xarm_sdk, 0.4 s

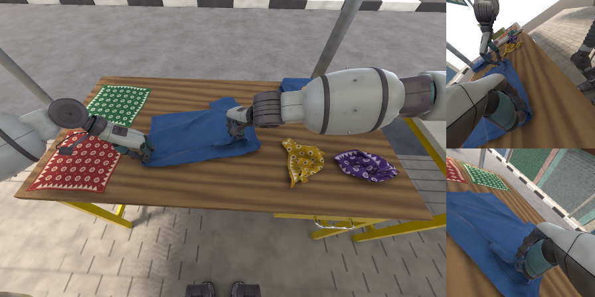R 626 -50 863, -1 0 -100, 91 43 -1, 0, tips 22 51 151, 30 70 154, 6 65 152. L 538 306 844, 1 1 -100, -13 99 1, 0, tips 22 -52 150, 30 -70 154, 7 -66 152. Base. Head 0 56. Camera 198 0 1406, 56 0 -83, 0 -100 0
right.set_servo_cartesian([626.5, -50.2, 862.7, -179.4, -0.2, 115.2])
right.set_gripper_position(0)
right.move_thumb(22.0, 51.2, 151.2)
right.move_index(30.5, 70.2, 154.4)
right.move_middle(6.0, 65.3, 152.2)
left.set_servo_cartesian([537.9, 305.6, 843.6, 179.5, 0.6, -172.4])
left.set_gripper_position(0)
left.move_thumb(21.9, -52.4, 150.1)
left.move_index(29.8, -69.6, 153.6)
left.move_middle(6.5, -66.2, 151.7)
base.move(0.0, 0.0, 0.0)
head.move(-0.1, 56.0)

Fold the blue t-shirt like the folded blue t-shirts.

right.set_servo_cartesian([648.1, -46.7, 842.7, -179.7, -0.2, 115.2])
right.move_thumb(24.6, 72.0, 142.3)
right.move_index(29.2, 53.3, 147.1)
right.move_middle(6.3, 61.5, 150.4)
left.set_servo_cartesian([544.2, 307.0, 836.5, 179.5, 0.7, -172.4])
left.move_thumb(24.5, -69.3, 142.9)
left.move_index(29.7, -54.8, 147.5)
left.move_middle(6.7, -63.1, 150.3)
base.move(0.2, 0.0, 0.0)
